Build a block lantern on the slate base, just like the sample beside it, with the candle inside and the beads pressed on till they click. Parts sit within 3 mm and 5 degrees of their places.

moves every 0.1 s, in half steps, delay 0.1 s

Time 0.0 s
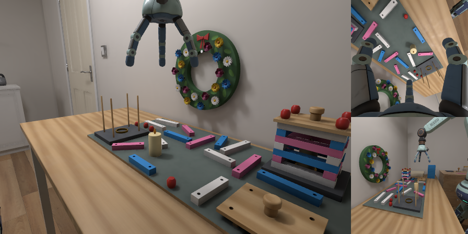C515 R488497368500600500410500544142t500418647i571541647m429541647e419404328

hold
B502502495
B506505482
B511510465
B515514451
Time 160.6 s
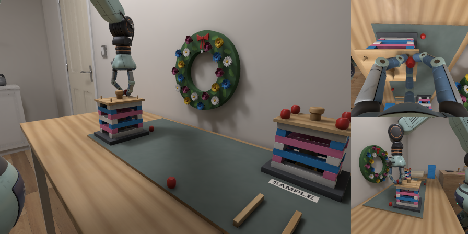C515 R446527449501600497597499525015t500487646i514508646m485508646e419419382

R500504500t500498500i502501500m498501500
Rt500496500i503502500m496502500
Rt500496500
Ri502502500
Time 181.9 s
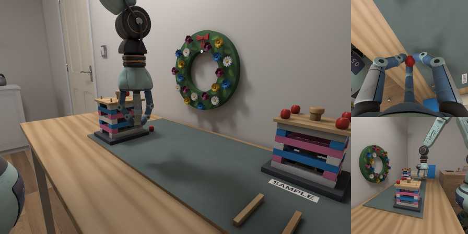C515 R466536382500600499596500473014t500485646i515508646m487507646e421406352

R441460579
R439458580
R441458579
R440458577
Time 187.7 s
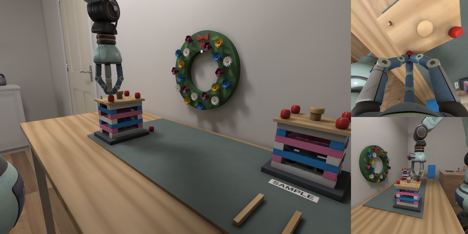C515 R441521415500600500596500473014t500484646i512507646m487507646e410404355

R501512502
R500516500
R500518500
R500518500
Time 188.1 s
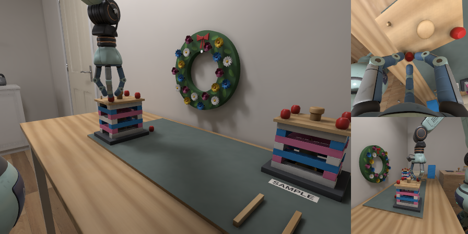C515 R441524415500600500596500473027t500479647i519511647m482511647e411405357

R500516500t500505500i495497500m504497500
R500512500
R500510500t500505500i495497500m504497500
Rt500500499i495497500m505497500
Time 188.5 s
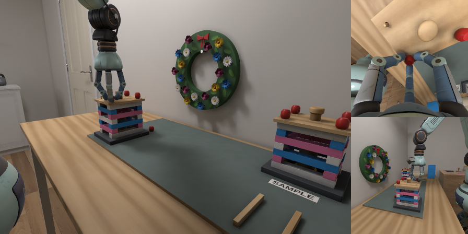C515 R441527415500600500596500473019t500482647i515509647m485509647e412405359

Ri499499500
Rt500504499i496497498m504498498
Rt500505499i496498497
R498496501
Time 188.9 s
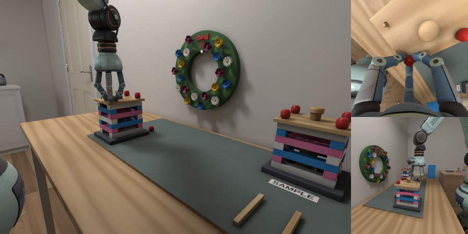C515 R441527415500600500596500473017t500483647i514508647m486508647e412405359

R500490500
Rt500503499
R500494500i495497498
hold
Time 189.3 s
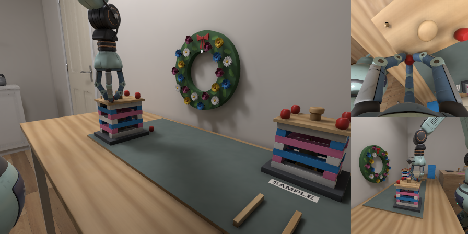C515 R441526415500600500596500473018t500483647i514508647m485508647e412405358

hold
hold
R500474500500506500500t500502499i498498499m502499499
R500448500499514498500t500499500i500500499m501500500
R504434503499524498500t500497500i502502500m498501500
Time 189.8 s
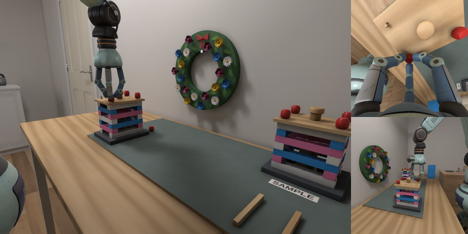C515 R441520416501600500595499468015t500484646i513507646m486508647e410404355

R511438508499532498500t500493500i508505500m493504500
R522444520499538498500i506504500
R531454526499538498500t500496500i505502500
R540468535499538498500
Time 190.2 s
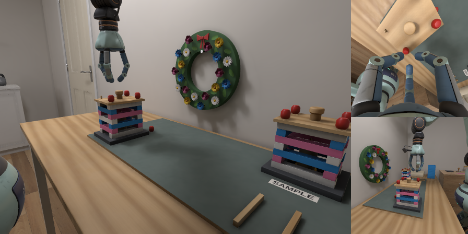C515 R445508419502600499583498445029t500477647i519512646m480511646e409403353

R546484541496538497500
R549500543496538497500
R548510544499538498500
R547514543499538498500
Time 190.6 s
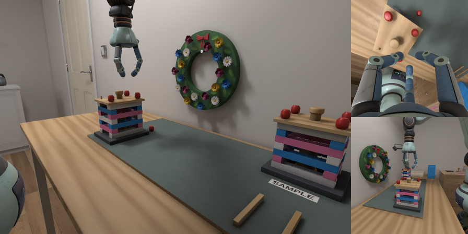C515 R456507428503600496564495423031t500476647i521512647m480512647e415407362

R548516542498538497500
R548516542498538497500
R548518542499538498500
R547520543497538499500
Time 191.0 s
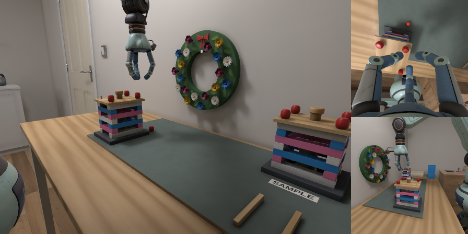C515 R466511437502600494539493408031t500476647i521512647m480512647e423415373

R546524541497536499500
R541532537499536498500
R536540532499538498500
R529550527497538499500
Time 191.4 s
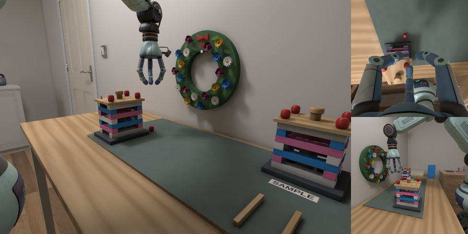C515 R475517445501600491511491401031t500476647i521512647m480512647e430425383

R520558519497538499500
R509564511497538499500
R500564504498536501500
R494568497500528500500
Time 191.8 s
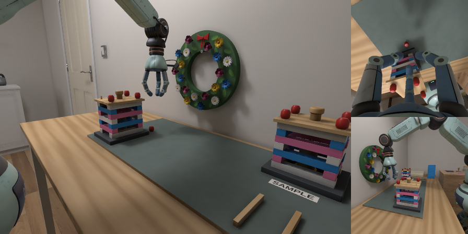C515 R478531448497599489483488402031t500476647i521512647m480512647e435434389

R488572491500520500500
R483582489500512500500
R482590487
R485576490
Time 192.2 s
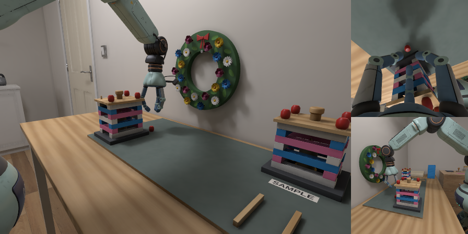C515 R474548446496599488473488405031t500476647i521512647m480512647e437439393

R489552492
R494526497
hold
R500500500
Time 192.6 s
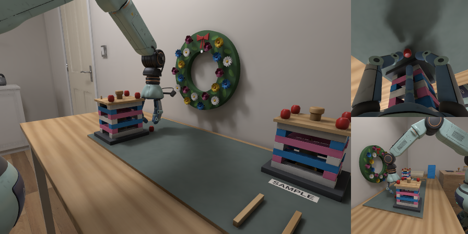C515 R473556445496599489473488404031t500476647i521512647m480512647e437441394

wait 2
R498524501
R497546502499500498500t500505500i496498500m504498500
R497544502
R498526501t500505500i495498500m504498500
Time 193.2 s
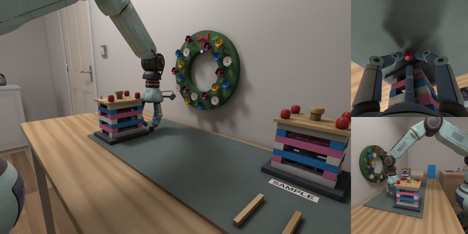C515 R472562445497599488473488404027t500479647i519511647m481511647e438445396

R500514500t500505500i495498500m504497500
R500504500t500505500i495497500m504497500
Rt500505500i495497500m504497500
Rt500503498i496498498m504498498
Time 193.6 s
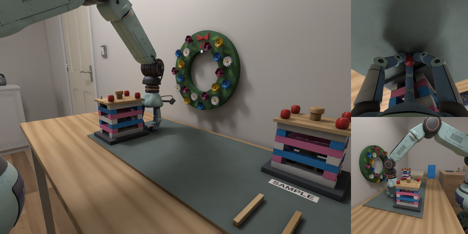C515 R472564445497599488473488404018t500483647i515509647m484509647e438446397

Rt500507496i491495495m509495495
Rt500510494i487492491m514492491
R500496500t500511495i486492492
R501472502t500510495m513493493
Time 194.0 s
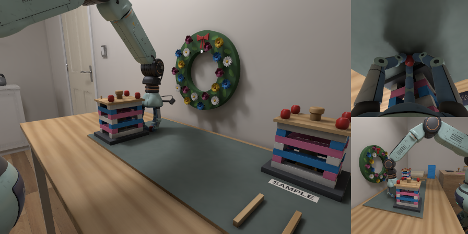C515 R472564445497599488473488404016t500485646i514508646m486508646e438446397

R504444503
R506418503
R507400505500498500500
R508394507500494500500
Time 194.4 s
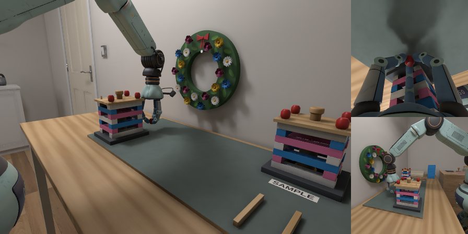C515 R473550446497599489473488404016t500485646i514508646m486508646e436438392

R506392506498488501500
R496396500498478501500
R481398495500470500500
R453412485500468500500
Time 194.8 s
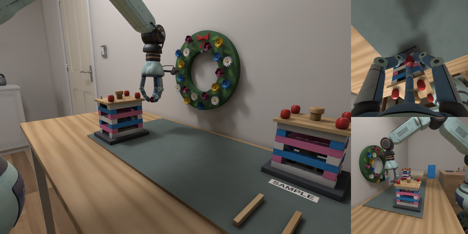C515 R473527447499599488486488402016t500485646i514508646m486508646e431428386

R430432477498468501500
R414460470498470501500
R404484464498470501500
R401500461498468501500
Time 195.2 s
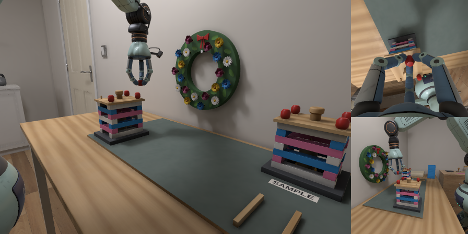C515 R457515441502599488509488401016t500485646i514508646m486508646e420416377

R399508462498468501500
R404510464499470503500
R411510467499474503500
R430508473500478500500
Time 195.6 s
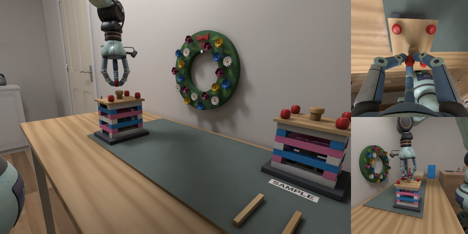C515 R436516433504599488532488406016t500485646i514508646m486508646e411409368

R451506482500484500500
R475502491499492503500
hold
hold
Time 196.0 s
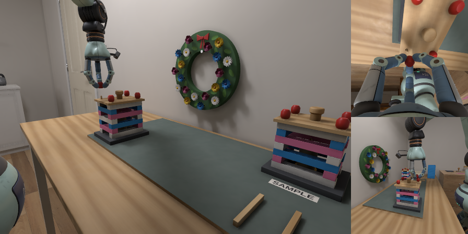C515 R427517429505599489541488410015t500485646i513508646m486508646e408407366

hold
hold
R500524500503500505500
R501542502507502508500
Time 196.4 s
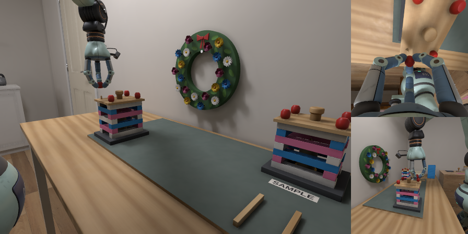C515 R427518430504599489541488410015t500485646i513508646m486508646e409408367

R501536502506502506500m511492494
R500524500502500503500
R500516500
R500514500
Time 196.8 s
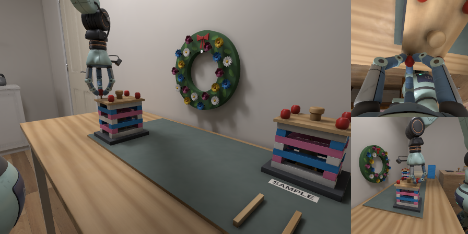C515 R427525430500600492541492409015t500485646i513508646m486508646e410409369

hold
hold
R500500500
hold
Rt500507497i491494495m509494495
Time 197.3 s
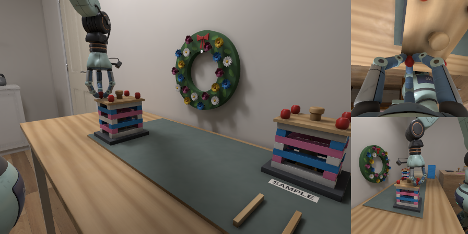C515 R427526430500600492541492409015t500485646i513508646m486508646e411409370

R500502500t500502499i497498498m503498498
R500506500t500499500i501501500m499501500
Rt500497500i503502500m497502500
Rt500496500i503502500m497502500
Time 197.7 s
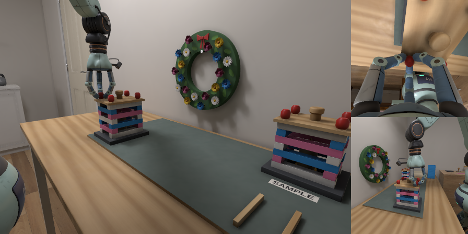C515 R427527430500600492541492409019t500483646i515509646m484509646e411410370

hold
Ri503501500
Rt500498500m499501500
R500498500
R500488500
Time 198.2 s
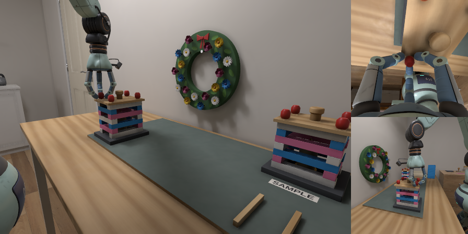C515 R427527430500600492541492409026t500479646i518511646m482511646e411410370

R500476500t500504500i496498500m503498500
R499470498504500500500
R499472498509500500500t500504500
R501482497512500500500t500504500i496498500m504498500
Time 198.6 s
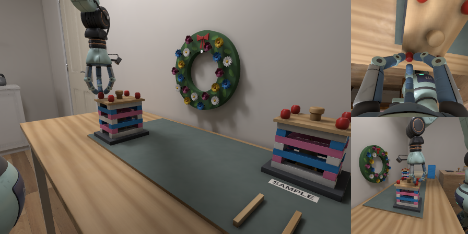C515 R427522430500600495541496409019t500483646i515509646m484509646e409407365

R501494497512500500500t500504500i496498500
Rt500504500i496498500m504498500
Rt500504500i496497500m504498500
Rt500504500i496497500m504498500
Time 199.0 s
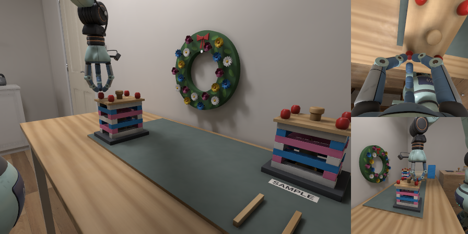C515 R427521430500600500541500409010t500487646i511507646m488507646e409406362

R500500500t500504500i496497500m504498500
Rt500504500i496498500m504498500
Rt500504500i496498500m504498500
R500504500t500504500i496498500m504497500
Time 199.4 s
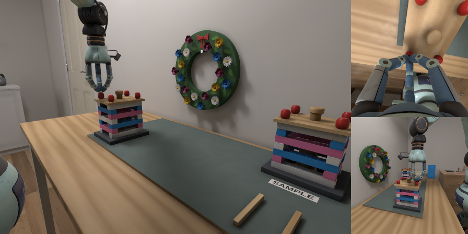C515 R427521430500600500541500409001t500492647i507504647m492505647e409406363

R500510500t500503500i498499499m503498500
R500516500t500504498i494496497m505497497
R500520500t500506497i492495495m507496495
R500528500t500506497i490494495m509495495
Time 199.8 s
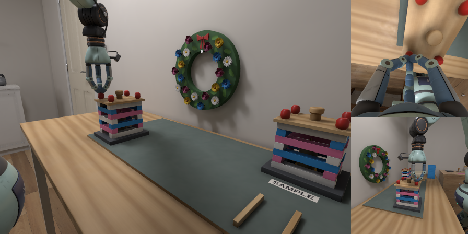C515 R427522430500600501541501409000t500493647i507504647m493504647e409406363

R498530501
hold
hold
R498516501
R498504501i491494495m509495495
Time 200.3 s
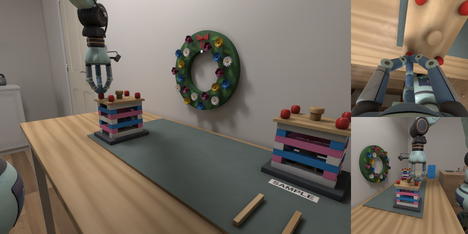C515 R427522430501600501541501409000t500493647i507504647m492505647e409406363

R498498501t500501499i496497497m504498497
R500494500t500492500i505502499m495503499
Rt500486500i511506499m489506500
R500500500t500487500i511507500m489506500
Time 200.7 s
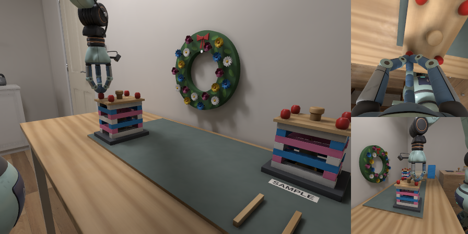C515 R427521430500600500541500409004t500489646i508505646m491505646e409406363

R500508500m492504501
R500512500
R500516500i502501500
R500518500
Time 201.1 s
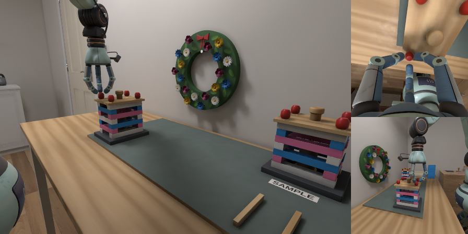C515 R427523430500600500541500409026t500479646i518511647m482510647e409407364

R500518500
R500516500t500505500i496497500m505497500
R500512500
R500508500t500505500m505497500
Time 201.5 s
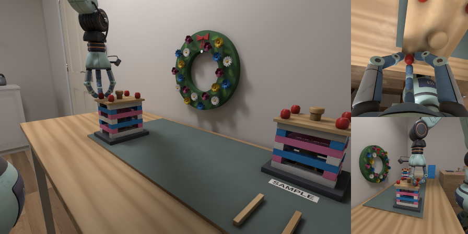C515 R427526430500600500541500409025t500479647i518511646m482510647e410407366

R500504500t500499500i496498500
R500502500t500502499i498499499m503498498
Rt500503498i497498498m504498497
Ri497498498m504498498
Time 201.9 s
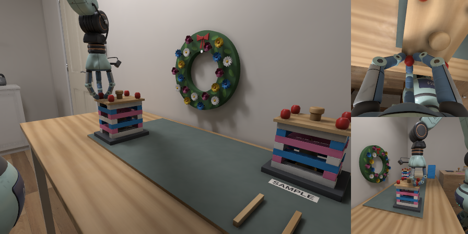C515 R427527429500600500541500409018t500482647i515508647m486508647e410408366

R500494500t500503499
R500488500
hold
hold
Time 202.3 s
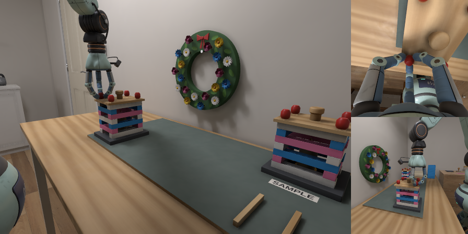C515 R427526430500600500541500409018t500482647i515508647m486508647e410407366

hold
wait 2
R499470498t500501499i498499499m502499499
R498442492t500501500i499500500m500500501
R490428466t500497500i503502500m496502500
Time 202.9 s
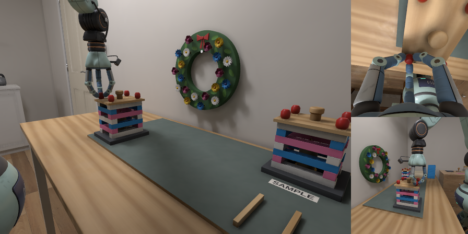C515 R427522429500600500541500409016t500483646i514508646m487508646e409405362

R482428443t500485501i514508501m486508500
R477432430t500479500i519511500m481511499
R478438428i515509500
R482454443m491505500
